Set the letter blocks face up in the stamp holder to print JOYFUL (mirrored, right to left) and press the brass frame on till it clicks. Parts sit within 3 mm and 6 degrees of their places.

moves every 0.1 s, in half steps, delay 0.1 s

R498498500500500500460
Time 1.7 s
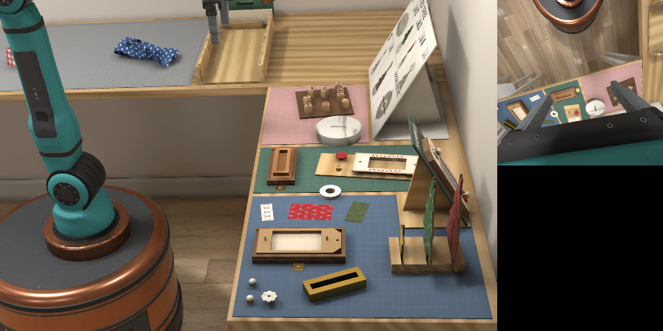C532 R468690707500600500517500598110

R504502506500504500460
R514510512500508500460
R535524527500518500460
R557540542500530500460
R578554557500542500460
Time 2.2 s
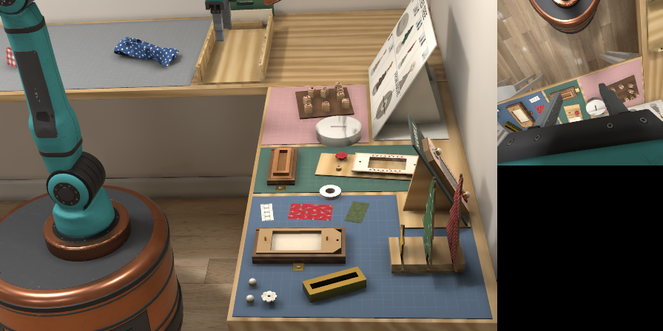C532 R471692709500600500523500597057

R592564565500548500500
R598570571500552500500
R600570573500552498500
R600570573500554498500
R600570573500554498500
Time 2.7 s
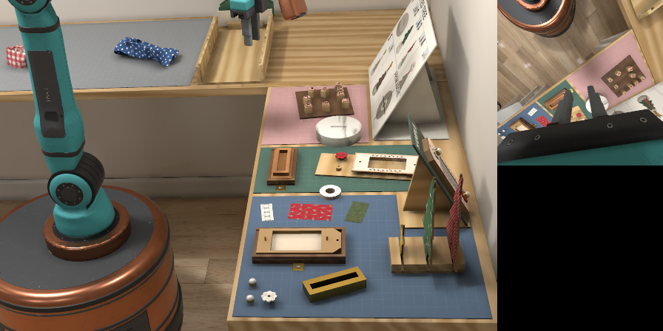C532 R488705722499600500552501585028

R600572573500554498500
R600572573500554498500
R600572573502552500500
R602572573502552500500
R602572573502552500500
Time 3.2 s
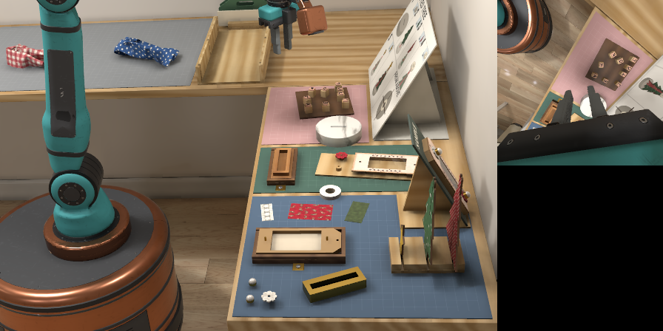C532 R507718736500600500579501562028

R602572573500554498500
R600572573500554498500
R600570573500554498500
R600572571500554500500
R600572571500554500500
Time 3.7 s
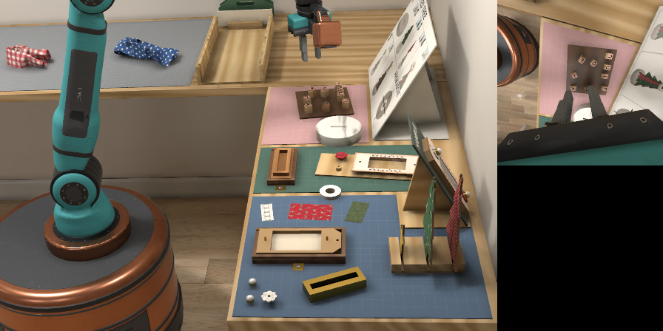C532 R527732750500600500595500531028

R594570567500550500500
R582566559500544498500
R561554544500532498500
R539540527502520498500
R518524513
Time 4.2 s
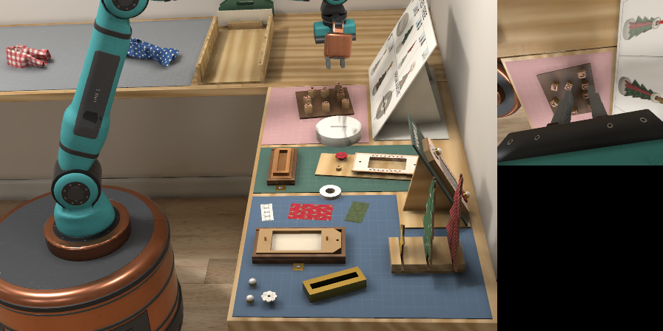C532 R543745761500600499600500501028

hold
hold
R500500500
hold
hold
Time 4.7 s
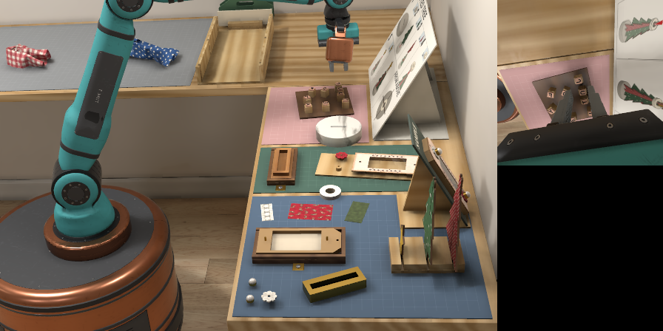C532 R545748763500600500600500499028

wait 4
R496494498
R496492498
hold
hold
hold
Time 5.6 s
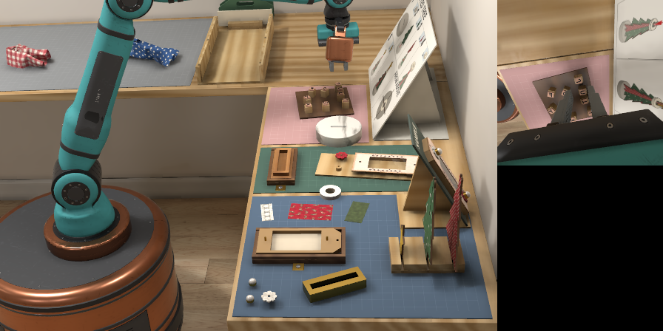C532 R545748763500600500600500499028

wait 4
R496506500
R496518502
R494536504
R494552508500498500500
R494560508
R496558506
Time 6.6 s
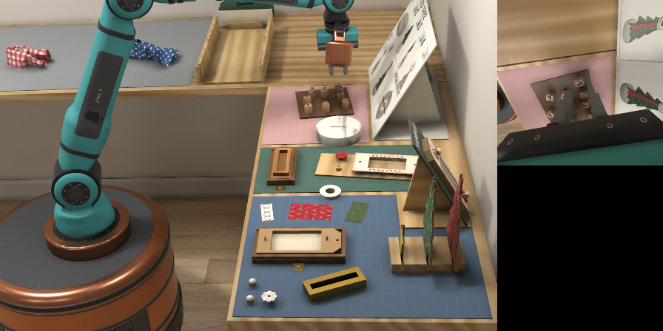C532 R544752763500600500600500499028

R496548502
R498534500
R498520500
hold
R498502498
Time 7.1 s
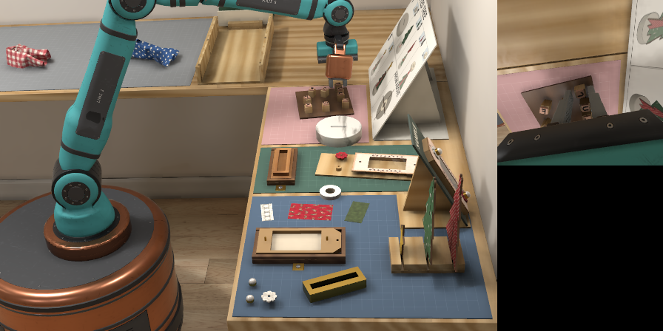C532 R544761764500600500600500500028

hold
R498498498500500500471
hold
hold
hold
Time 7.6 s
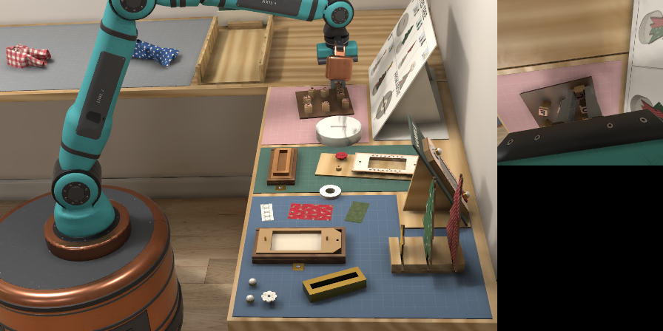C532 R544762764500600500600500500019

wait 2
R498488498
R498478498
R496460496500498500500
R492446488500496500500
R483444465500488500500
R472450439500478500500
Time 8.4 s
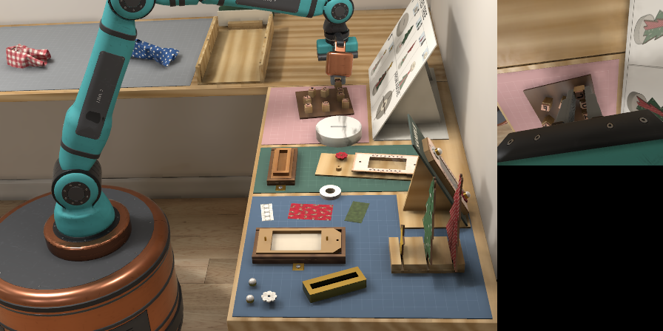C532 R544758764500600500600500500019

R461466409500466500500
R450480384500458500500
R444488368500452500500
R441492362498450500500
R439494360498450500500
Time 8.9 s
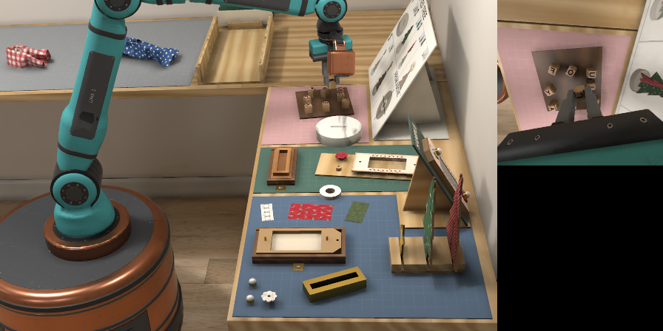C532 R537752747500600500598500521019

R439494360498450498500
R439494360500448498500
R439494358500448500500
R439494360498448500500
R439494360498448500500
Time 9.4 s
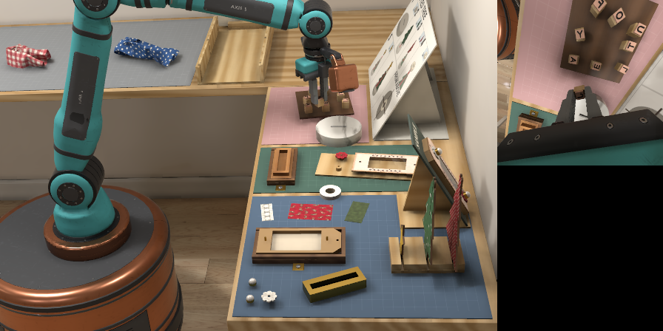C532 R527751721500600501585499553019

R439494360498448500500
R439494360498448500500
R439494360498450500500
R441494360498450500500
R441494360500450500500
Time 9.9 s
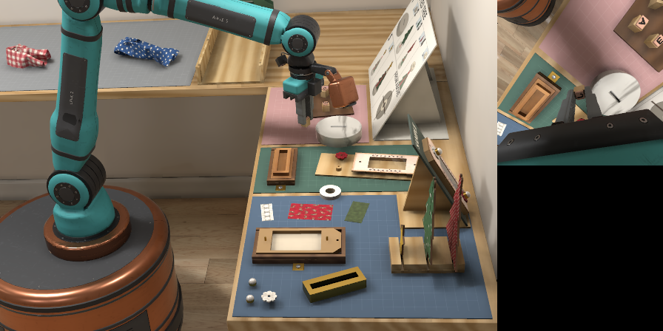C532 R516750694500600500562500578019

R441496362500448500500
R441496366500448500500
R444496374498448500500
R453494396498448500500
R467494423498444500500
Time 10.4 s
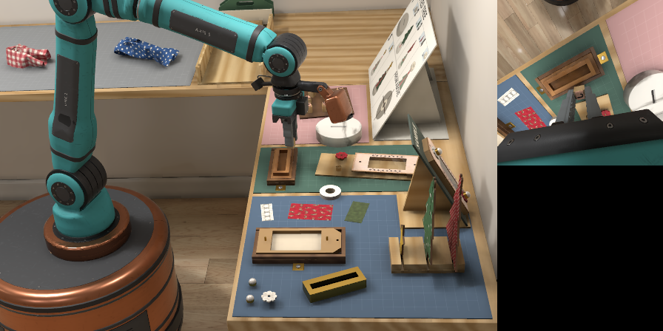C532 R505750668500600501533499595019

R480496455498422500500
R489496478498398500500
R494498494500378500500
R496498498500368500500
R498498500500366500500
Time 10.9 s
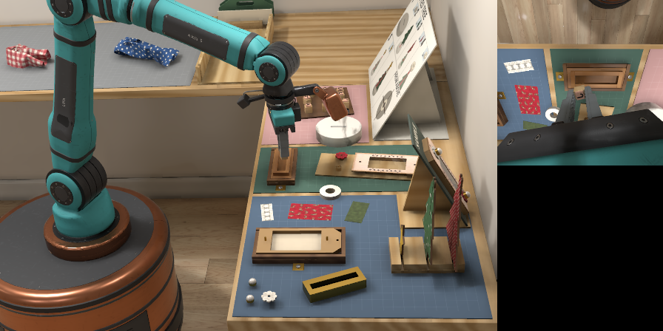C532 R501750658500600500479500598019

R498498502500364500500
R498496502500364500500
R498496502500366502500
R498496502502392506500
R496498502504422512500
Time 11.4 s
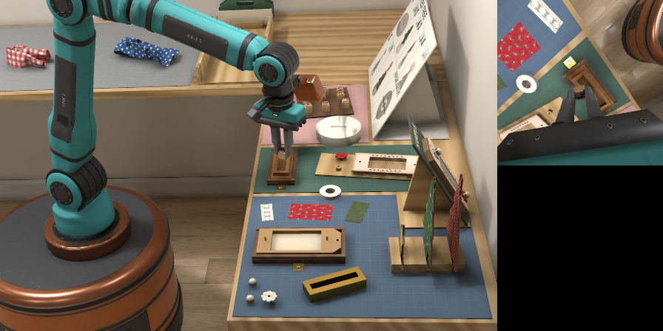C532 R501750658501600500411500545019

R494502502505454520500
R494508502505476524500
R494512502503490520500
R494512502502496514500
hold
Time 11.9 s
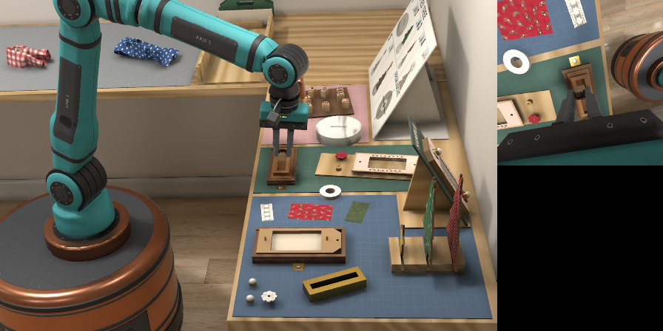C532 R500751658489599502401489511019

R498502502
hold
hold
hold
hold
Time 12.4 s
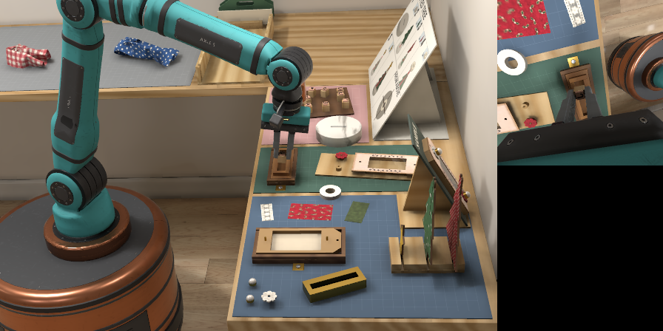C532 R500752658486599502402486510019

R498498502
hold
hold
hold
hold
R500498504
R500498506
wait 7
R496504502
R492512500
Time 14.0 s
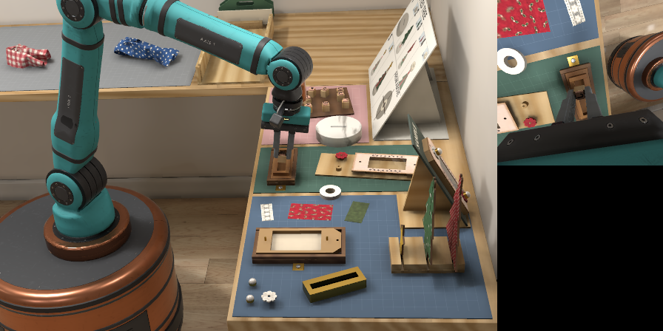C532 R500752658486599502402486510019

R492518500
R494520500
R496520502
R498516502
R500510502
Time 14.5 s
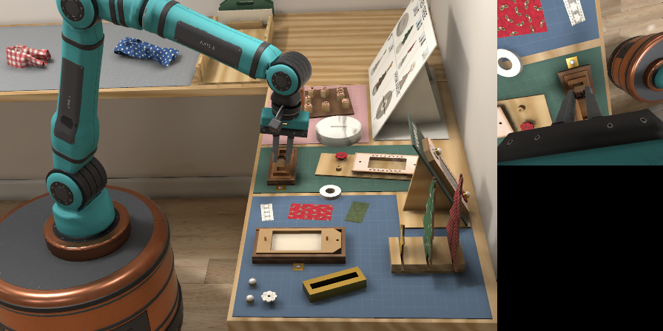C532 R499756658486599502402486510019

R502504502
R502504502498500492500
R498504502496500486500
R496508500497500478500
R494510498497500476500
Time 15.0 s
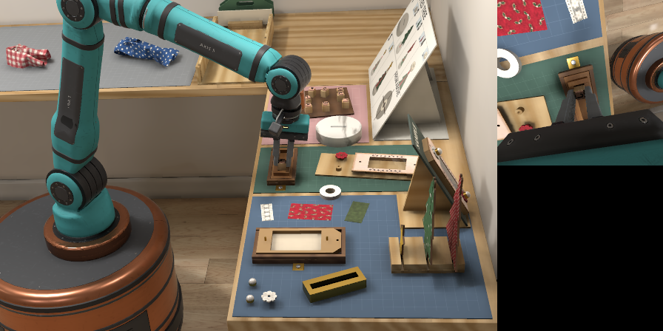C532 R499758658489599501401489510019

R496510496
R496506496498500488500
hold
hold
hold
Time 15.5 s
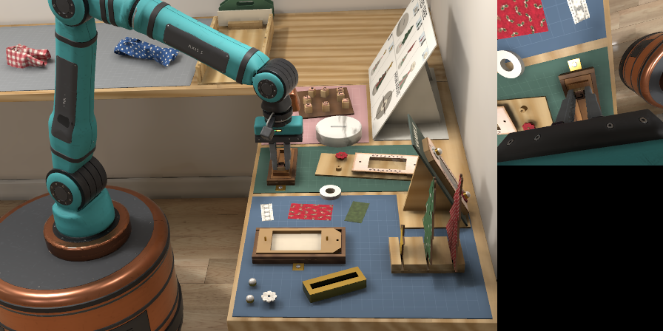C532 R499760657500600500401500511019

hold
R498498500500500500510
hold
hold
R498498502
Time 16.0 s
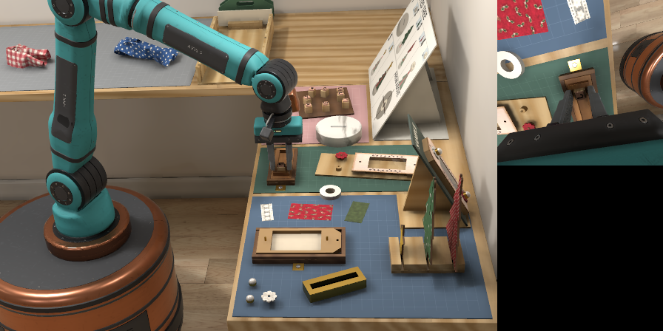C532 R499760657500600500401500511029

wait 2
R498490502
R500480504
R500466510500498500500
R501456524500494500500
R506458550500486500500
R511466580498478500500
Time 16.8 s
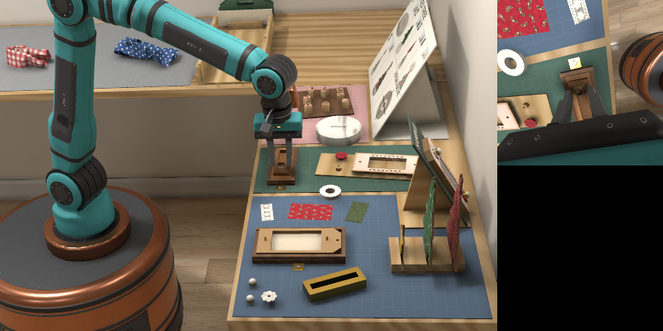C532 R499756658500600500400500510029

R516480611500470500500
R520490633500464500500
R519496643500462500500
R521498647500460500500
R519498649500460500500
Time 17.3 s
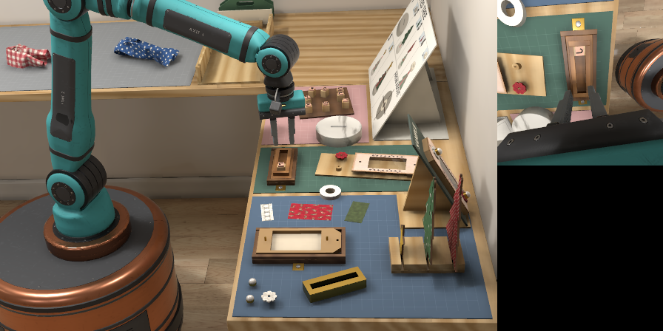C532 R502753677500600500400500491029

R521500649502458500500
R525500649502460500500
R531500645502458500500
R543500642502460500500
R553500638502460500500
